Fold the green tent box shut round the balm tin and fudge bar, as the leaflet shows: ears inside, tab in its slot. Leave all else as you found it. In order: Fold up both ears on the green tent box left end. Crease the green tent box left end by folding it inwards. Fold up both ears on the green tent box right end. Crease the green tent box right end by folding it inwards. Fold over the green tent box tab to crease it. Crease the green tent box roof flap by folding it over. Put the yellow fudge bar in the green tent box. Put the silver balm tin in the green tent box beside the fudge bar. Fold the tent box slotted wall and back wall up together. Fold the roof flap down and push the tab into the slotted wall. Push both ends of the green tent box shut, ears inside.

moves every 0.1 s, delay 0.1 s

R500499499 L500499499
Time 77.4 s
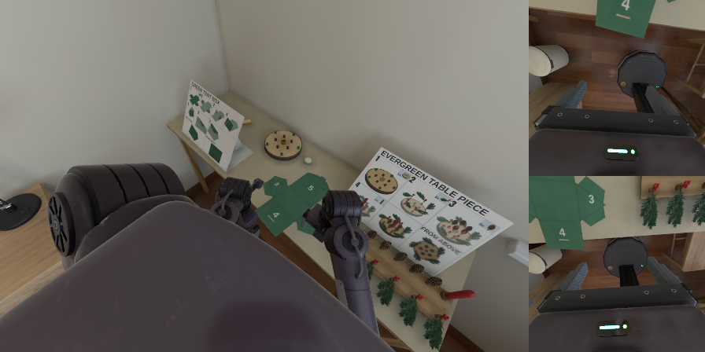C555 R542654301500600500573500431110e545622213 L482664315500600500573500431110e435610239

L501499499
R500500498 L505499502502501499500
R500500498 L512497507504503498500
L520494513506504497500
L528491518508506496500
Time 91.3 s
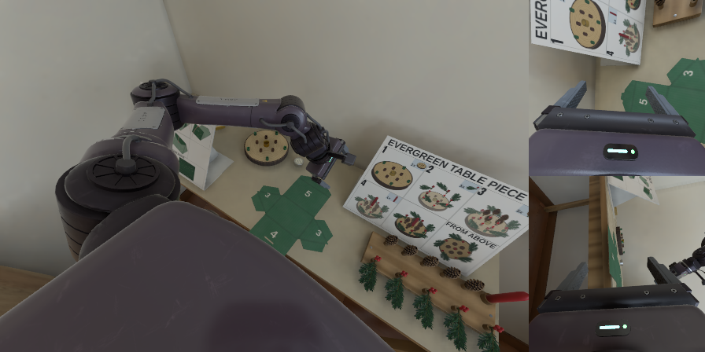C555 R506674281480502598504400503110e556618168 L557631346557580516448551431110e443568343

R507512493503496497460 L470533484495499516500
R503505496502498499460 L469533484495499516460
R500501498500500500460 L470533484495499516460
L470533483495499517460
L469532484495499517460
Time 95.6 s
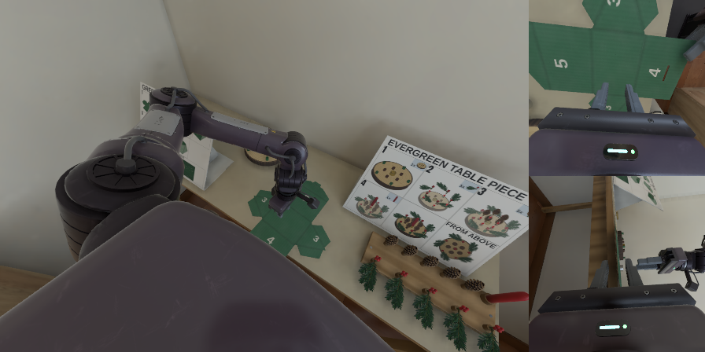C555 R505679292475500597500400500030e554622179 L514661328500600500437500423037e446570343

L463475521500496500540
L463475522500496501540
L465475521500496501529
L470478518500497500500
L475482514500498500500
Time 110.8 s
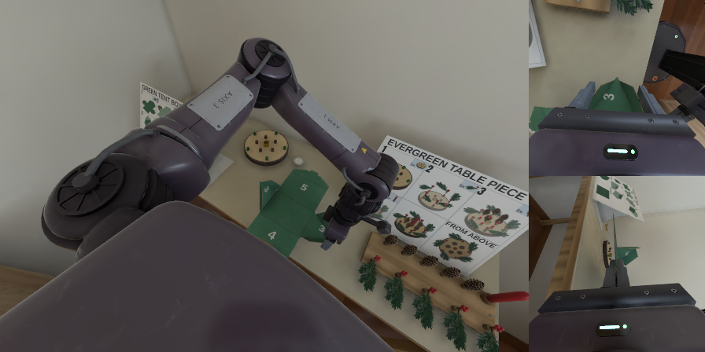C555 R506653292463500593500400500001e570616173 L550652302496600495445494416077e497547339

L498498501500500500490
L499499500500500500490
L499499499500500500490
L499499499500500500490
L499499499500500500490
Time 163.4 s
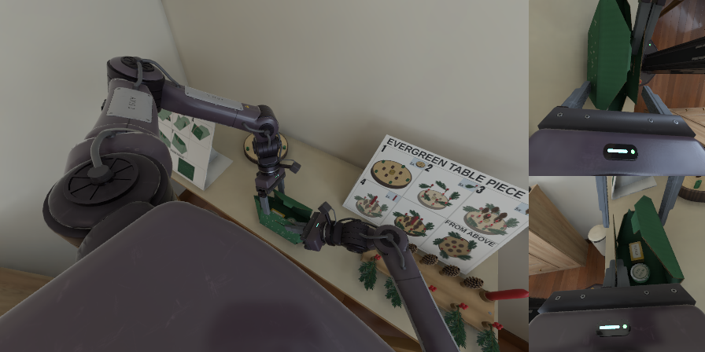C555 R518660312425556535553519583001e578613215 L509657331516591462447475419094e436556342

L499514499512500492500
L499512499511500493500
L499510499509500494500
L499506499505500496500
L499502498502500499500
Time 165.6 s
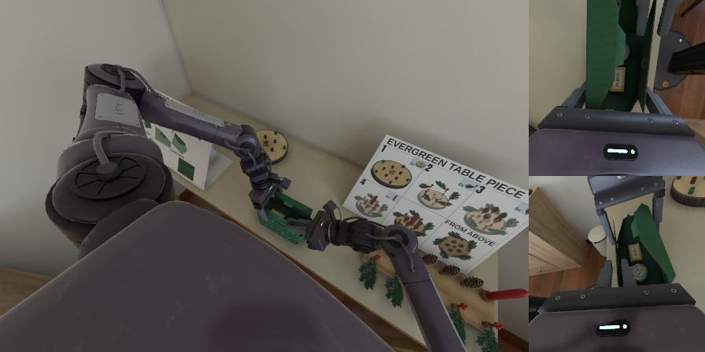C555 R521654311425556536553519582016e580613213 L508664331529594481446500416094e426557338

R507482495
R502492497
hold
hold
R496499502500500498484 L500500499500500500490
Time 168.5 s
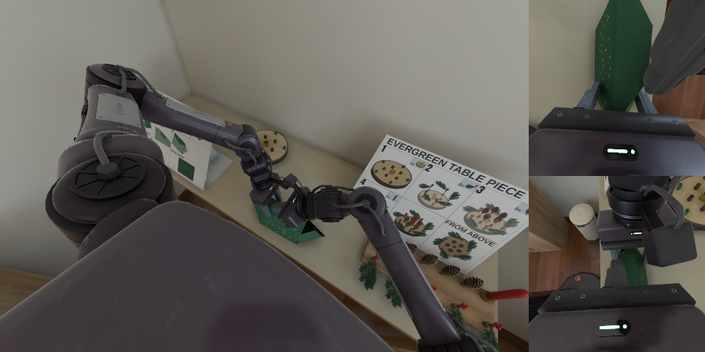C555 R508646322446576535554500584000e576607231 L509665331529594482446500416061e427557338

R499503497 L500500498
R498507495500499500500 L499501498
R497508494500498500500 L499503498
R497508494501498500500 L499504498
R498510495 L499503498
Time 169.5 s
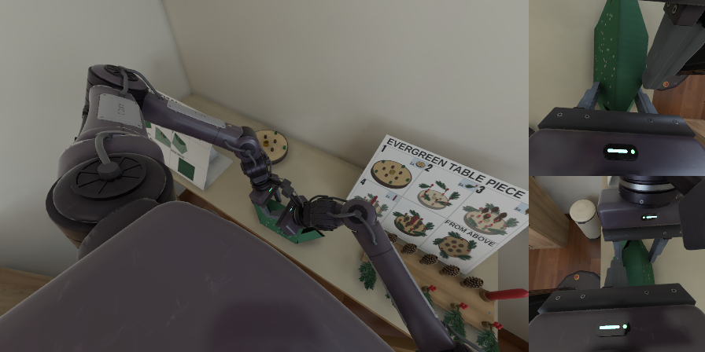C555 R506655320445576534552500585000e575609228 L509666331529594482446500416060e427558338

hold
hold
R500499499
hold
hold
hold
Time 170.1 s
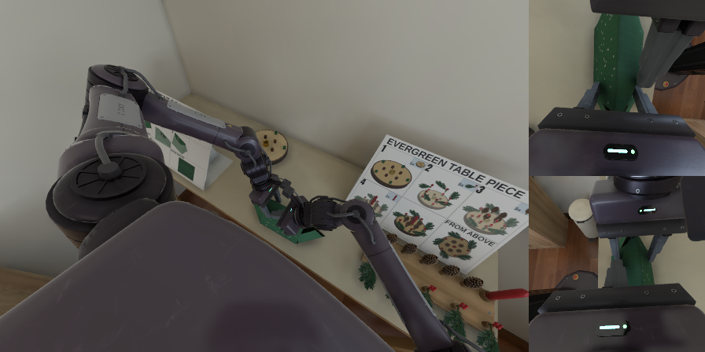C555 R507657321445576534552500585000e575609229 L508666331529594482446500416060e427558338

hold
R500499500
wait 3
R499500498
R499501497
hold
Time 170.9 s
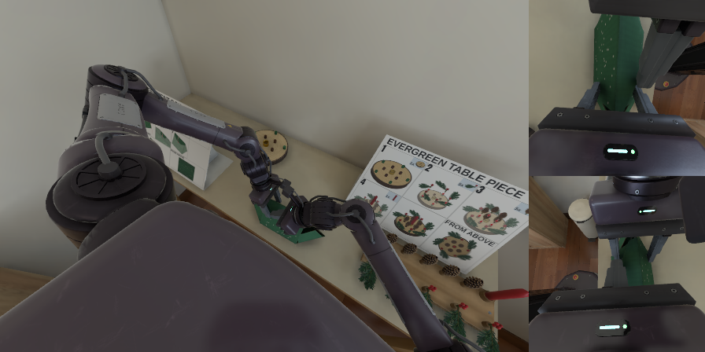C555 R507657321445576534552500585000e575609229 L508666331529594482446500416060e427558338

R500501499
R501502500
R501502500
R501502500
R501502501
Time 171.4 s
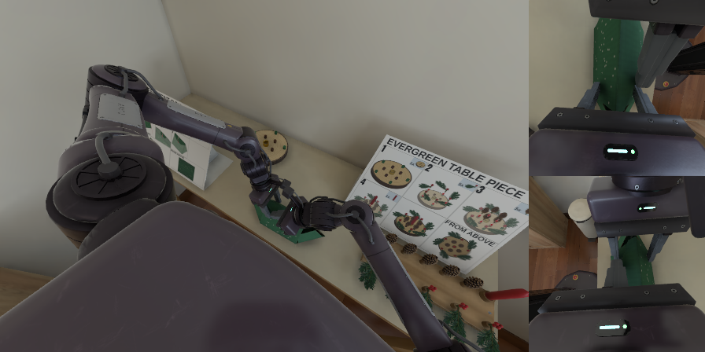C555 R507658321445576534552500585000e575609229 L508666331529594482446500416060e427558338

R502502501
R502502501
hold
R501500500
hold
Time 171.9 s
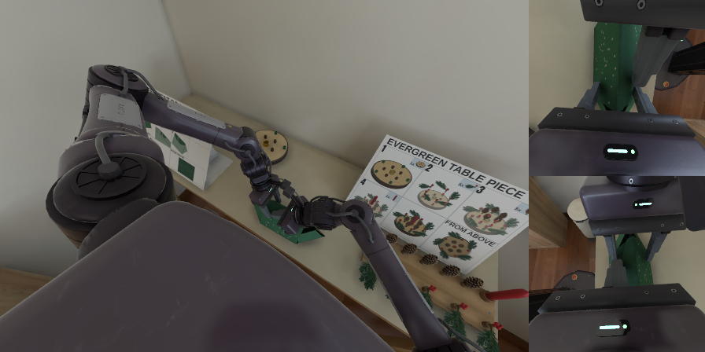C555 R508659322445576534552500585000e574609229 L508666331529594482446500416060e427558338

hold
L500499498
hold
hold
hold
R501500500
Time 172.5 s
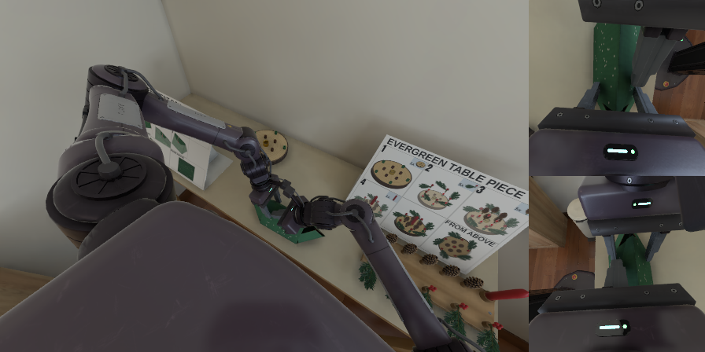C555 R508659322445576534552500585000e574609229 L508666331529594482446500416060e427558338

R501500501
hold
hold
R500499500500500500500
hold
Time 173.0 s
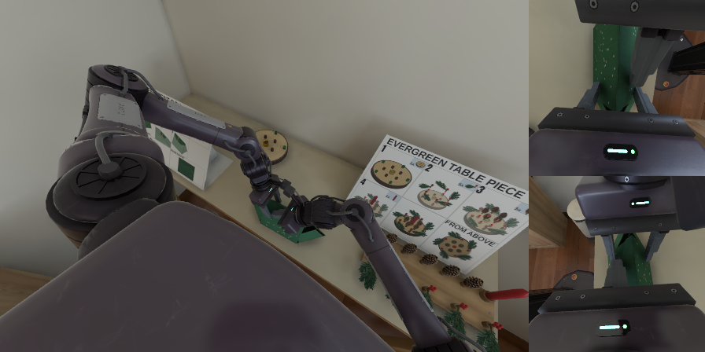C555 R508660323445576533552500585000e574609230 L508666331529594482446500416061e427558338

hold
hold
R498492493 L493488502
R498484486 L487477506
R507481481 L486473508
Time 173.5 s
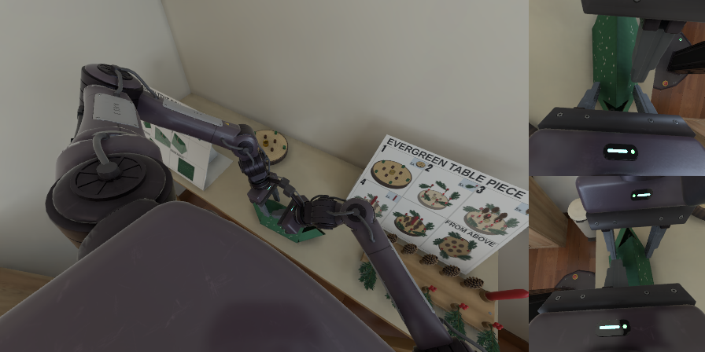C555 R508657321445576533552500585000e574609229 L506663331528594482446500416060e425557337

R518480481 L487476506
R522482483 L493486503
R519486486 L498495500
R511492492
hold
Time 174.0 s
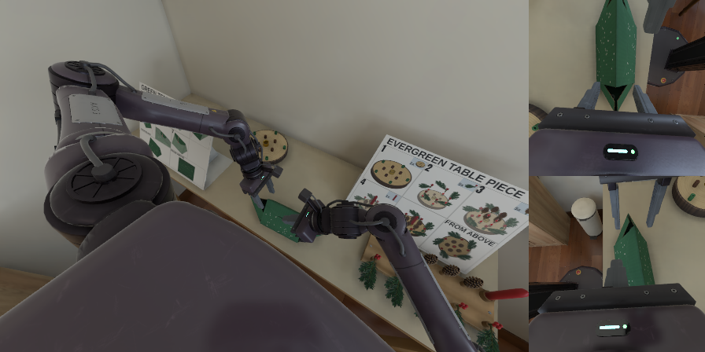C555 R516648313445576534552500585000e582609222 L502655334529594482446500416060e418554333

hold
hold
hold
R500500498
L501499499
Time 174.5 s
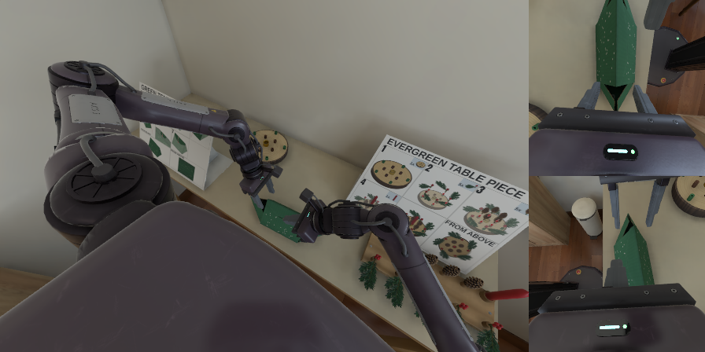C555 R517648313445576533552500585000e582608222 L502655334529594482446500416060e418554333

R500500497
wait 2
R500499499
hold
R507501497499500497500 L496500501500500501460
R520504494496500493500 L488501506501499502460
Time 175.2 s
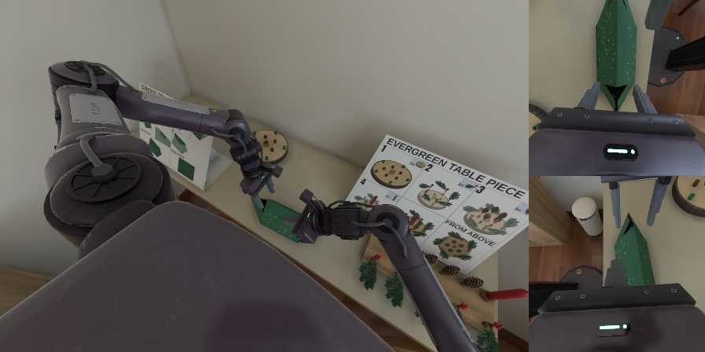C555 R517649313445576533552500585000e582609222 L502655334529594482446500416060e418554333

R531507491494500490500e519482509 L481501510503499503460
R538508489493499488500e527473512 L476501513503499504500
R542509487492499487500e527468513 L474502514503498505460
R543509487491500486500e524467513 L473504515503498505466
R543509487492500486500e520467514 L477508513503499504500
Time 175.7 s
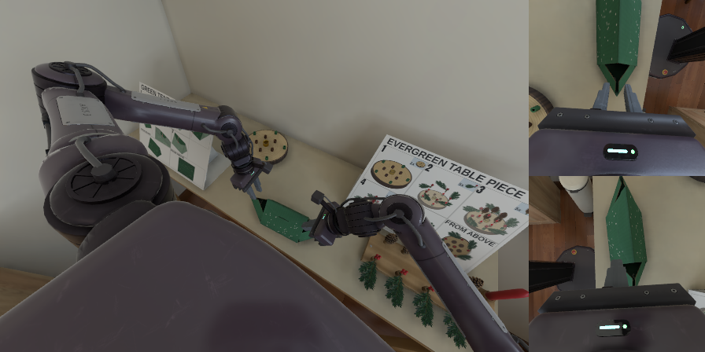C555 R534653308461589524551500586000e593598226 L491656341523596486448500415020e414552329

R542510488492500487500e517468513 L482513509502499504500
R534516490493500489500e511473512 L489517505
R522523493496500493500e504484510 L496519501501500501500
R511527496498500496500e498498505 L498519499
R503527497e494506503 L500517499
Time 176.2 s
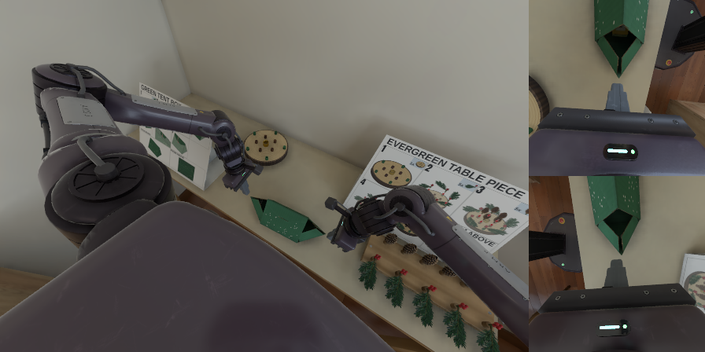C555 R553661303481597511551500586000e601583231 L483664345518598489449500414000e414553330

R496518500 L503511497
R491505503 L508502493
R488494506 L511494491
R488489506 L512488492
R489487506 L512487492
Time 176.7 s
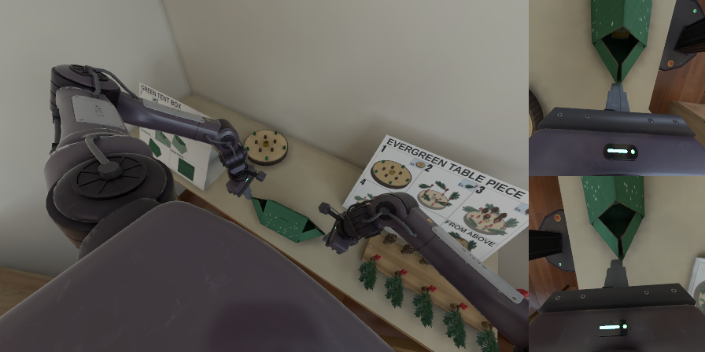C555 R551669305482598511551500586000e598585234 L486669343518598489449500414000e417555332

R488488506 L513488491
R487489506 L513489491
R486491507 L514490491
R486492507e493490516 L514492490
R486494508e493487517 L514494490
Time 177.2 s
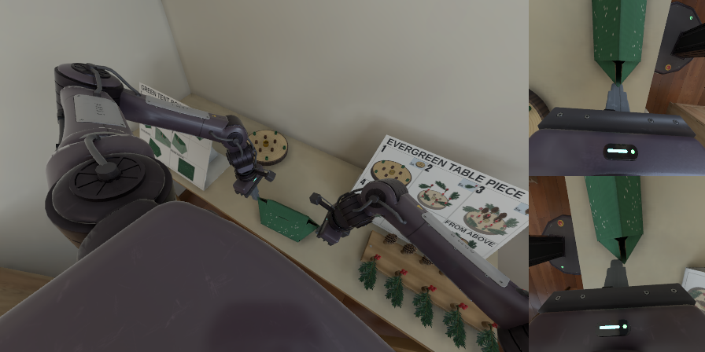C555 R544663309482598511551500586000e594584239 L493663339518598489449500414000e419555333

R486495507 L513496491
R487497506 L513497491
R490498504 L510498492
hold
R502499497 L498499500
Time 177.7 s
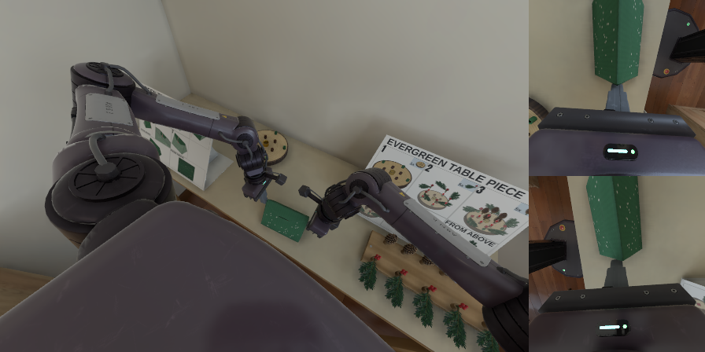C555 R537661313482598511551500586000e590581245 L500661335518598489449500414000e423556336

R509499493 L491499504
R510499493 L490499504
hold
R501500498
hold
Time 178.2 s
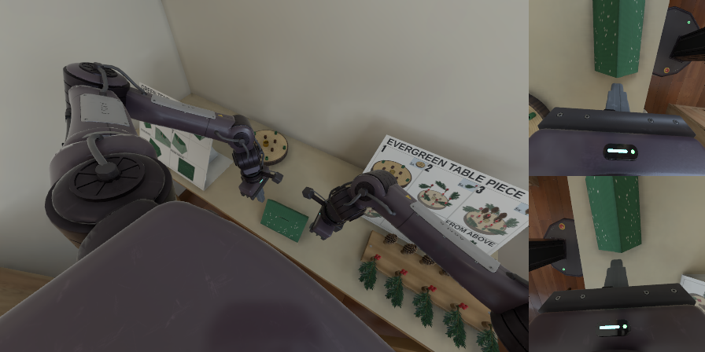C555 R540661311482598511551500586000e593581244 L497661337518598489449500414000e421555335

hold
R500482495500500500540e507485502 L496483497500500500540
R499465490500500500540e513469504 L492465494500500500540
R499455487500500500540e515457505 L490455492501500500540
R499453486500500500540e514453503 L490453491500500500540
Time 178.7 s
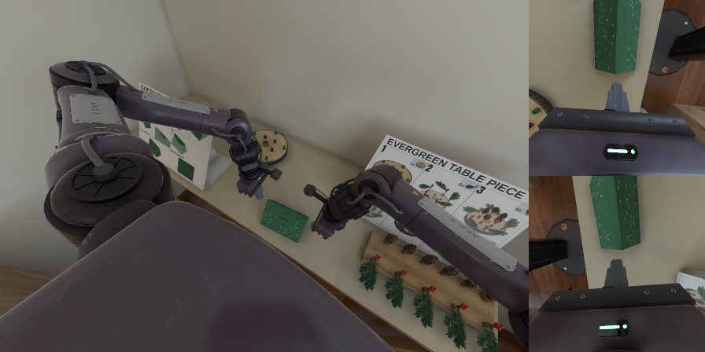C555 R539653309482598511551500586000e595574244 L495653336518598489449500414000e417553332

R499456487500500500540e510455502 L491456492500500500540
R500464490500500500540e506460501 L493464494500500500540
R500480494499500500540e501477502 L496480497500500500527
R500493498499500500535 L499493499
hold
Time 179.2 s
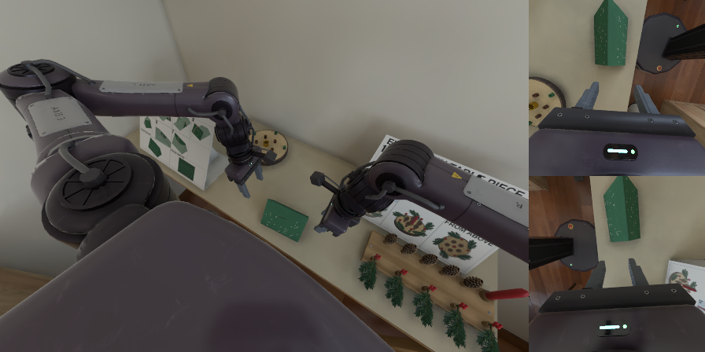C555 R539633305483598511552500586049e601553245 L491633333518598490449501414070e409550325

hold
hold
hold
hold
R500500498
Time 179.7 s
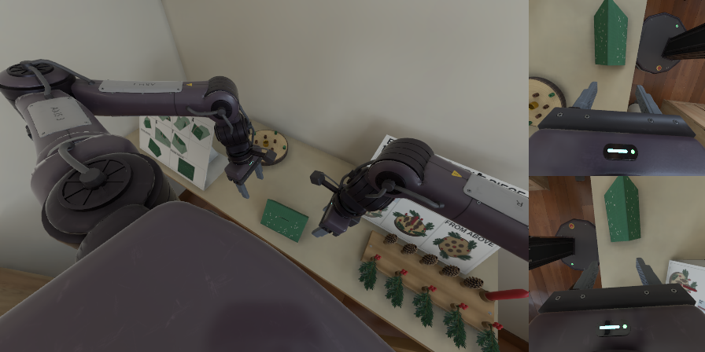C555 R539633305482598510551500586070e601553245 L491633333518598490449501414070e409550325

hold
hold
hold
hold
hold
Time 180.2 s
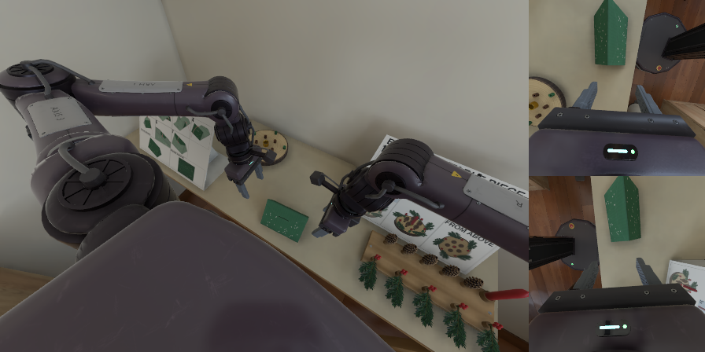C555 R539633304482598510551500586070e601553244 L491633333518598490449501414070e409550325

hold
hold
hold
hold
hold
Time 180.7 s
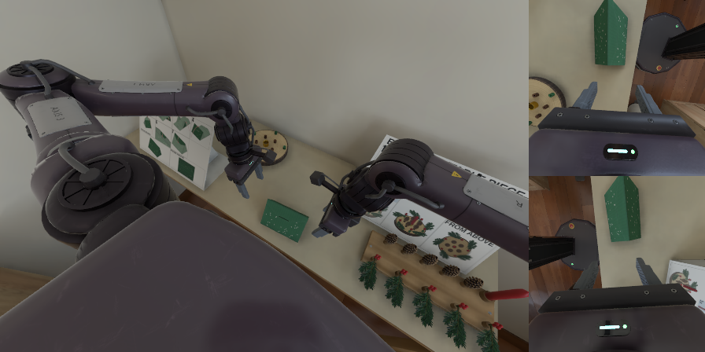C555 R539633304482598510551500586070e601553245 L491633333518598490449501414070e409550325

done
